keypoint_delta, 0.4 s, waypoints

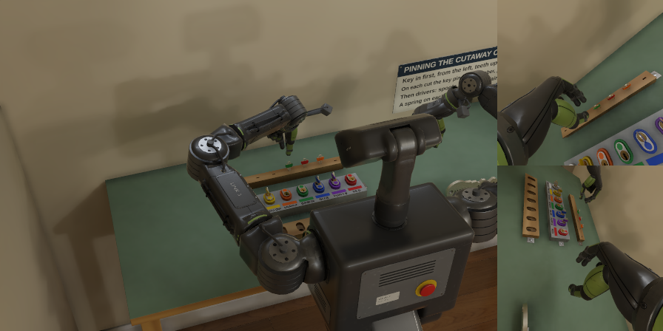R 452 1041 1382, 1 100 0, -95 1 32, 50, tips 15 14 124, 24 79 125, 6 79 125, -10 40 66, -21 39 60. L 71 1073 1415, 1 100 -1, 23 -1 -97, 18, tips 15 -30 124, 24 -63 126, 6 -63 125, -10 -40 66, -21 -39 60. Base. Camera 1998, -2 63 78, 100 4 0

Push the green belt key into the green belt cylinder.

R500500500495500501503500498t500500500i500501500m500500500r500500500l500500500 L511536515501500502497500501t500500500i500500500m500499500r500500500l500500500 B500500500
